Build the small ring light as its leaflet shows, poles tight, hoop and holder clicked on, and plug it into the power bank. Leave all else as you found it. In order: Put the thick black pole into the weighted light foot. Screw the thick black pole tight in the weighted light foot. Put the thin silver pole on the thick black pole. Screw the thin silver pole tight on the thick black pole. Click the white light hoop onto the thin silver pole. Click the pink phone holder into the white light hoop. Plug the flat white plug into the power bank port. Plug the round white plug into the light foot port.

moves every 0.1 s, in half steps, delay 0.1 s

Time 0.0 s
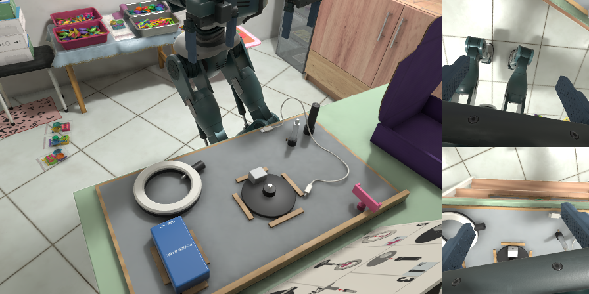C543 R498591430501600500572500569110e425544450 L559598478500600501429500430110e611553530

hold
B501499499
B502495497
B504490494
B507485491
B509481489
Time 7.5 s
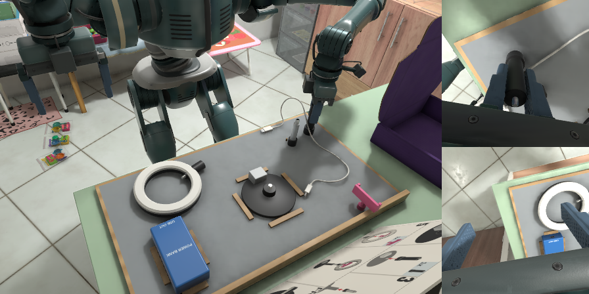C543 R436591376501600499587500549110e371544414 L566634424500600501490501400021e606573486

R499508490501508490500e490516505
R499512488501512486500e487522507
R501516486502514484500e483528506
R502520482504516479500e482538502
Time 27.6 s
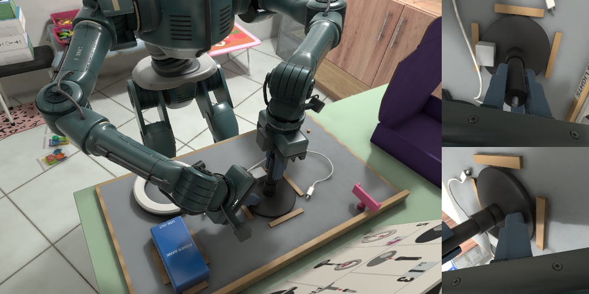C543 R525640360557569545446572457000e429594374 L533626367501600501528500404021e561571435

L498504496498614500500
L498504498498612500500
L498504498498612500500
L498504498498612500500
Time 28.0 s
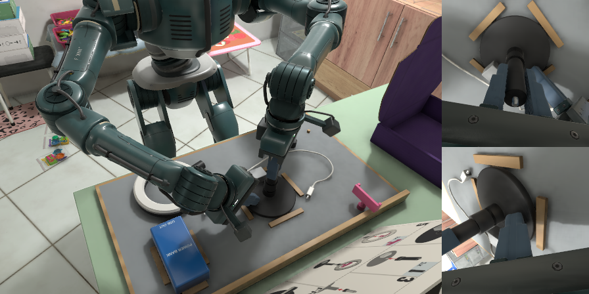C543 R525640360557569545446572457000e429594374 L533626366501600500448500415021e562571435

L498504498498614500500
L498504500498614500500
L498504500500608500500
L498504500500584500500
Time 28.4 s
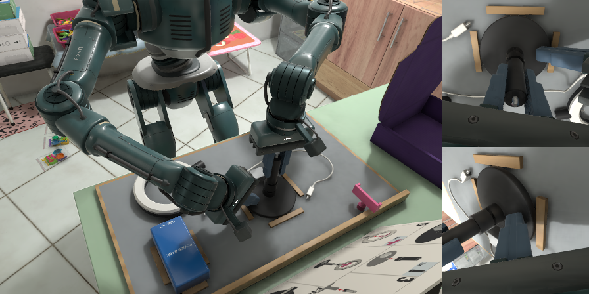C543 R525640360557569545446572457000e429594374 L533626366500600499402500481021e562572435

L500504500500558502500
L500504500500530502500
L500504500500510500500
hold
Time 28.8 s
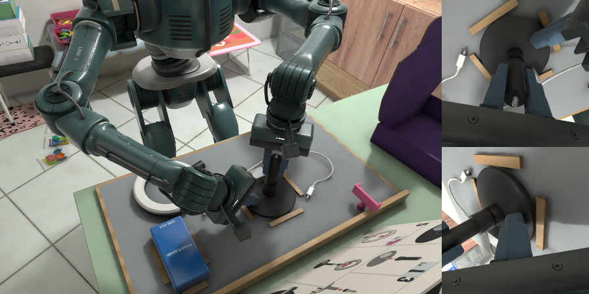C543 R525640360557569545446572457000e429594374 L532626366500600499403500525021e562573435

hold
L500502500500500500510
L500500500500496502500
L500500500500472502500
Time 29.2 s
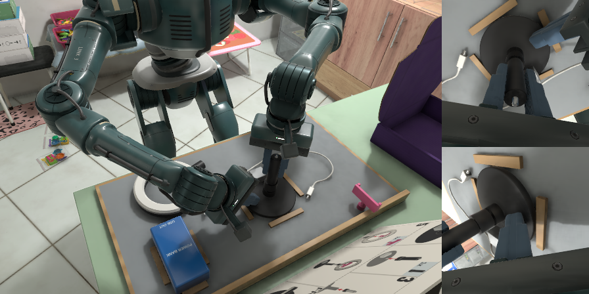C543 R525640360557569545446572457000e429594374 L532626366500600500403500526026e562573435

L500500498500444500500
L500500498500418500500e500492500
L500500498500398500500
L502502498500388500500
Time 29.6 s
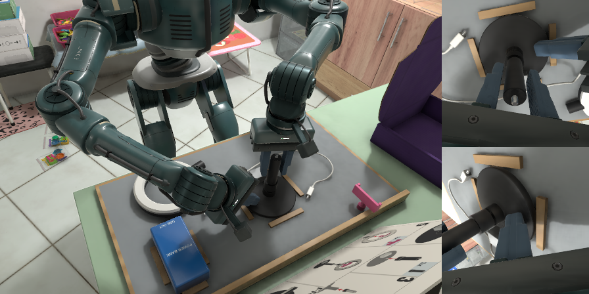C543 R525640360557569545446572457000e429593374 L532626366500600499402499479031e562572435

L500502498500386502500
L500500498500386502500
L500500500500388500500
L500502500500388500500
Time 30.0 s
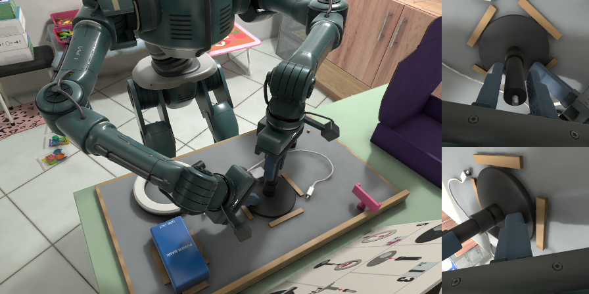C543 R525640360557569545446572457000e429593374 L533626366500600499451499413031e562571435

L500502498500386502500
L500502498500388502500
L500502498500388500500
L502500500500388500500e496486498
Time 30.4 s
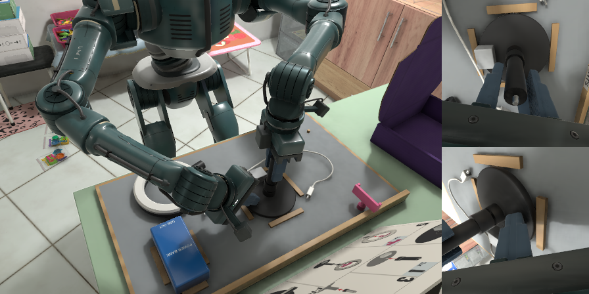C543 R525640360557569545446572457000e429593374 L532626366501600500532499405031e562571435

L502500500500386502500
L500500500500386502500
L500502498500388500500
L500502498500388500500
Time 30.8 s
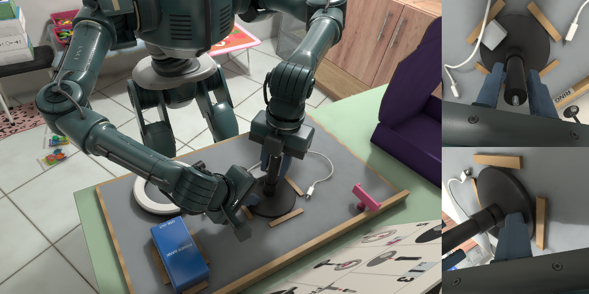C543 R525640360557569545446572457000e429593374 L533626366501600500592499461031e561569435

L500502498500388502500
L500502500500386502500
L500502498502386500500
L500500498502388500500
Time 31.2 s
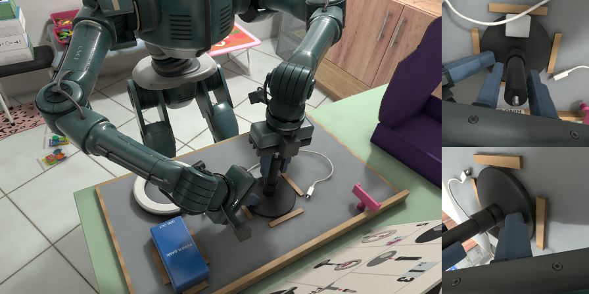C543 R525640360557569545446572457000e429593374 L532626366500600501594500533031e561568435

L500500498500388502500
L500502500500388502500
L500502500500386500500
L500500498500388500500
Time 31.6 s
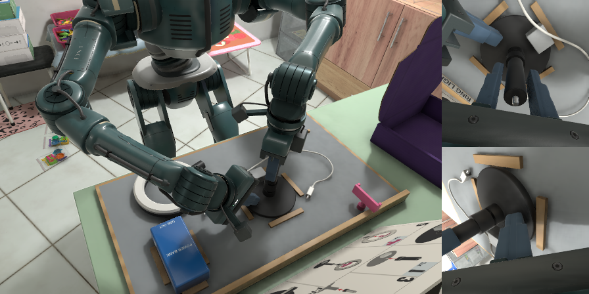C543 R525640360557569545446572457000e429593374 L532626367499600501529499596031e561567435

L500500498500386500500
L502502498500388502500
L500502498500392502500
L500502498502414502500
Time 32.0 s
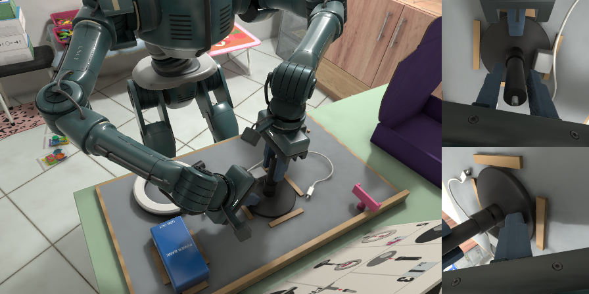C543 R525640360557569545446572457000e429593374 L532626366499600500448500585031e561565436

L500502498502444500500
L500502498500472500500
L500500500
hold
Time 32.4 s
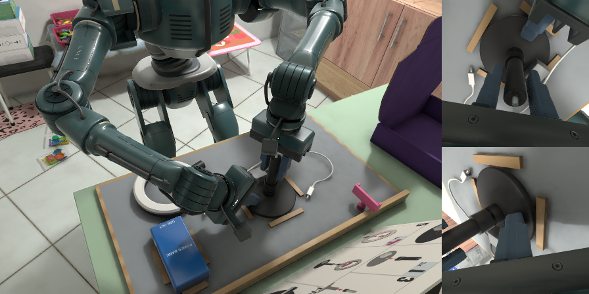C543 R525640360557569545446572457000e429593374 L532626366499600500421500561031e561564436

hold
L500502498
hold
L500502498500500500485
hold
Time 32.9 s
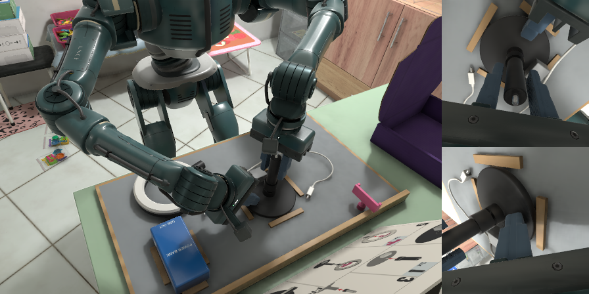C543 R525640360557569545446572457000e429593374 L532626366499600499421499561031e561564436

hold
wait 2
L500502500502500500493
L500502500502514500504
L500502500500542500500
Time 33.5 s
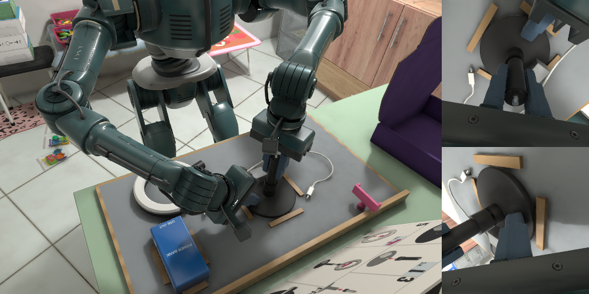C543 R525640360557569545446572457000e429593374 L532626366499600499421500561021e561564436

L500502500500572500500
L500502500502594498500
L500502500500608498500
L502502500500612498500
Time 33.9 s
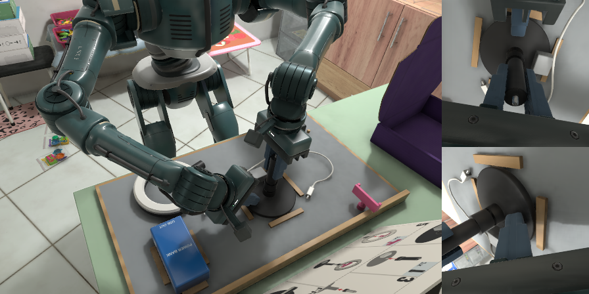C543 R525640360557569545446572457000e429593374 L532626366499600500458499591021e561566435

L502502498500614498500
L502502498500612498500
L502502498498614498500
L502502498498614498500
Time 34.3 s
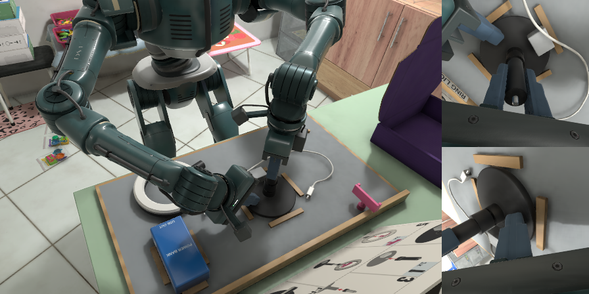C543 R525640360557569544446572457000e429593374 L532626367498600501540499592021e561568435

L502502498498612498500
L502502498498612498500
L502502496498612498500
L502502496496612498500
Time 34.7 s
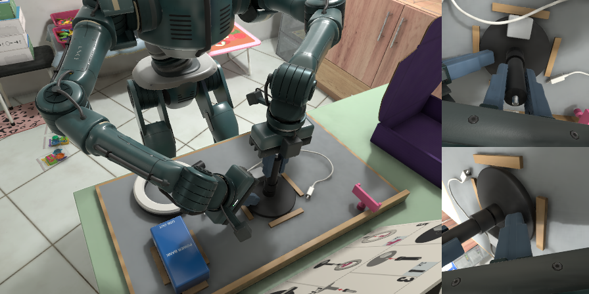C543 R525640360557569545446572457000e429593374 L532626367499600502591500541021e560569435

L500502496496612498500
L500502496496614498500
L500504496498614500500
L500504496498614500500
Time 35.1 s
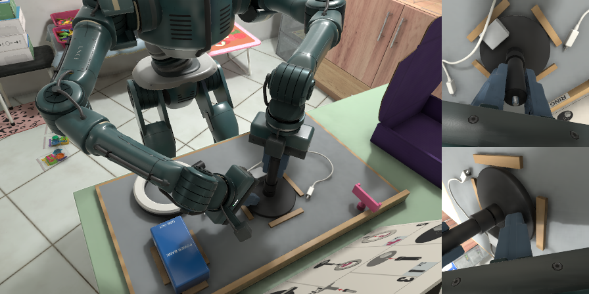C543 R525640360557569545446572457000e429593374 L533626367501600501587500450021e561570435

L500504496498614500500
L500504496498612500500
L500504496498614500500
L498504496498612500500
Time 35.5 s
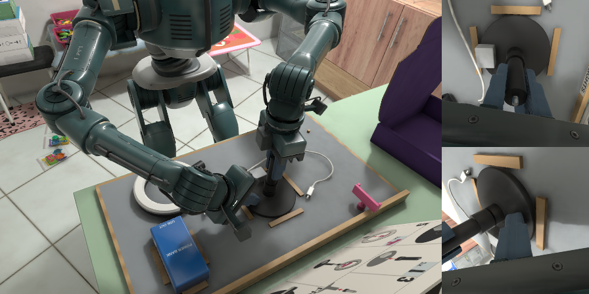C543 R525640360557569544446572457000e429593374 L533627366501600501519500402021e561571435

L498504498498612500500
L498504498498612500500
L498504498498614500500
L498504498498614502500
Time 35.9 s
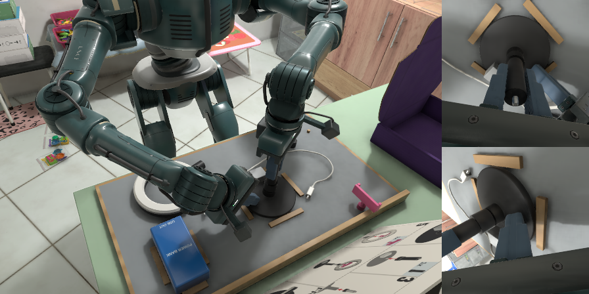C543 R525640360557569545446572457000e429593374 L533627366501600500449500414021e562571435

L498504498498612500500
L498504498500612500500
L500504498500598500500
L500504498500572500500
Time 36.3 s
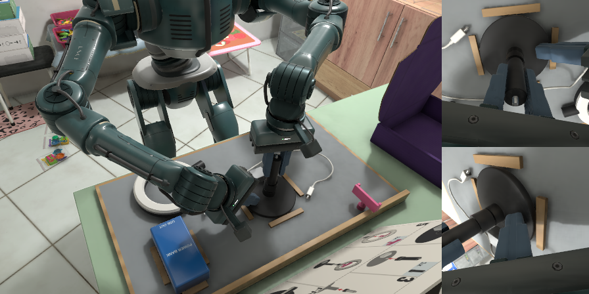C543 R525640360557569545446572457000e429593374 L533627366500600499400500491021e562572435

L500504500500542500500
hold
L500504498500504500500
hold
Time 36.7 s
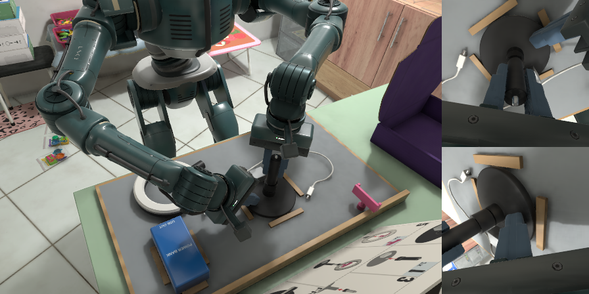C543 R525640360557569545446572457000e429593374 L532627366500600499404500527021e562573435

hold
L500502500500500502510
L500502500500494502500
L500500498500470500500
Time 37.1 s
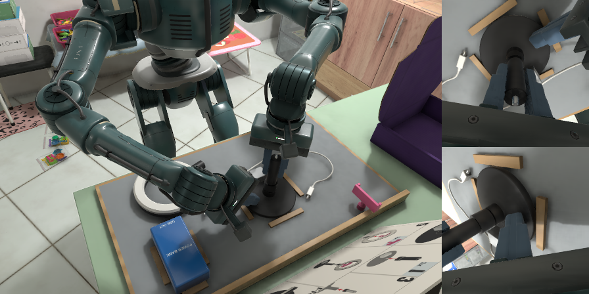C543 R525640360557569545446572457000e429593374 L532627366499600500404499527025e562573435

L500500498500444500500
L500500498500416500500
L502502498500396500500
L500502498500390500500e498490500
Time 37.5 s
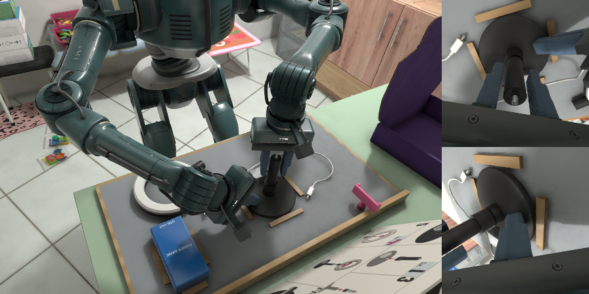C543 R525640360557569545446572457000e429593374 L532627366499600499400499498031e563572435

L500502498500386502500
L500500498500388502500
L502500500500386500500
L500500500500386500500
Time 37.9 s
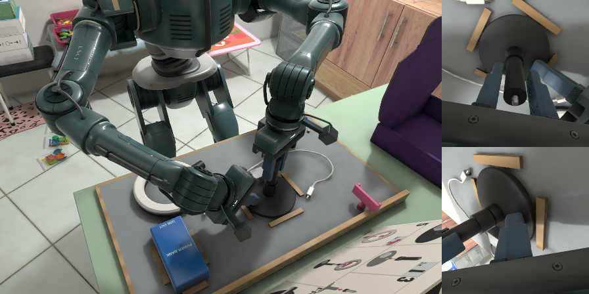C543 R525640360557569545446572457000e429593374 L532627366500600499441499419031e562571435

L500502498500386502500
L500502498500388502500
L500502500500388500500
L500502500500388500500
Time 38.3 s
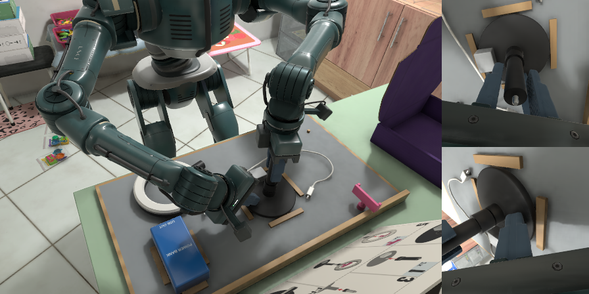C543 R525640360557569545446572457000e429593374 L533627366501600499512499401031e562570435

L500502498500388502500
L502500498500386502500
L502500498500388500500
L500500500500388500500
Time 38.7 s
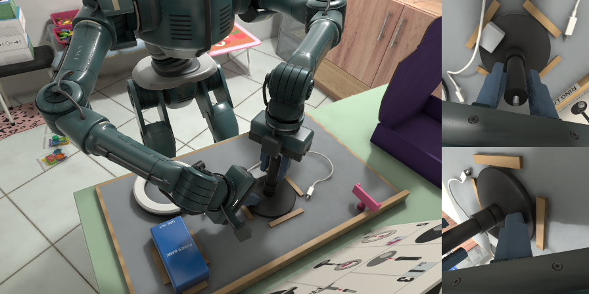C543 R525640360557569545446572457000e429593374 L533627366501600500588499452031e561570435

L498502500500388502500
L500502498500388502500
L502502498500388500500e496488498
L500500498502386500500
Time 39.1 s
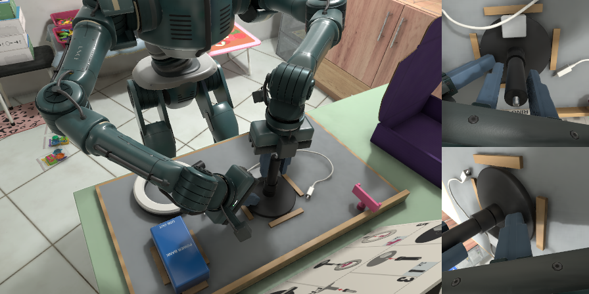C543 R525640360557569545446572457000e429593374 L532627366500600501595500532031e561569435

L500500498500388502500
L500502498500388502500
L500502500500388500500
L500502498500388500500
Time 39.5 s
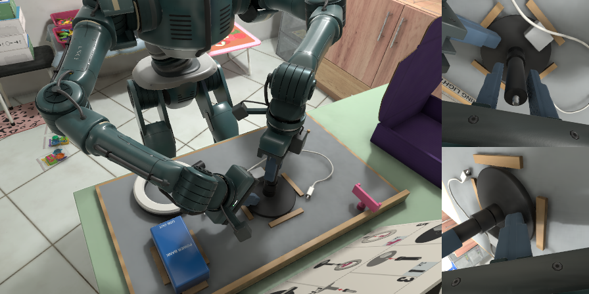C543 R525640360557569545446572457000e429593374 L532627366499600501538500593031e561567435

L500502498500388502500
L502502498500388502500
L500500500502390502500
L500500498502416500500
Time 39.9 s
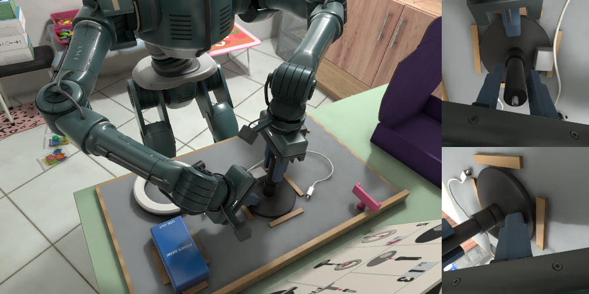C543 R525640360557569545446572457000e429593374 L532627366499600500456500590031e561565436

L500502498500444500500
L500502498500472500500
hold
L500502498500498500500
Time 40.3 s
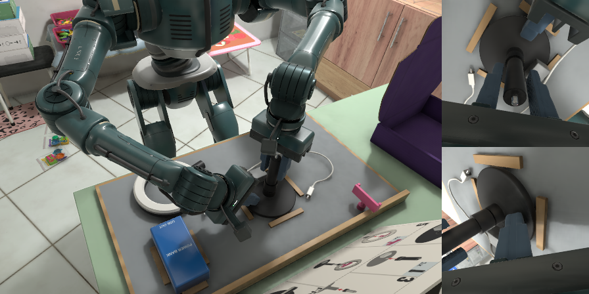C543 R525640360557569545446572457000e429593374 L532627366499600500421500561031e561564436

hold
hold
hold
L500500500
L500500500500502500485
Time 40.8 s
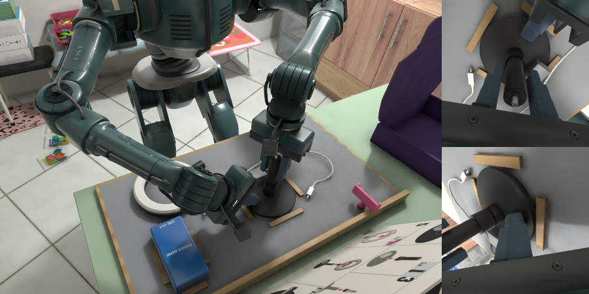C543 R525640360557569545446572457000e429593374 L532627366499600499420500561031e561564436

hold
hold
hold
hold
L500502498502500500493
